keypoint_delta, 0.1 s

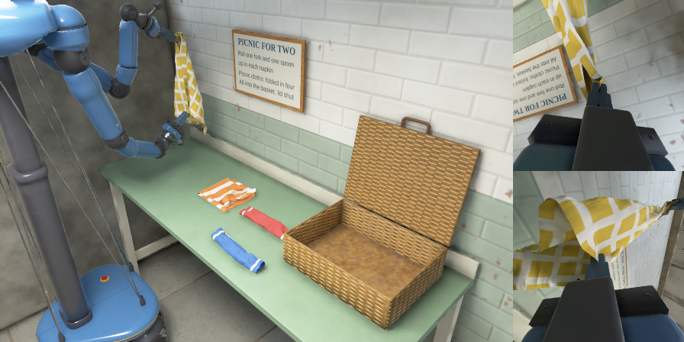R -366 656 1844, 58 -62 53, -46 -79 -42, 2. L -388 298 1876, 63 53 57, -37 -44 82, 3. Base. Camera 1772, -1 47 88, 100 3 0

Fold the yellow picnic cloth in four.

R500500500502503501497496498 L500500500498498503501502496 B500500500
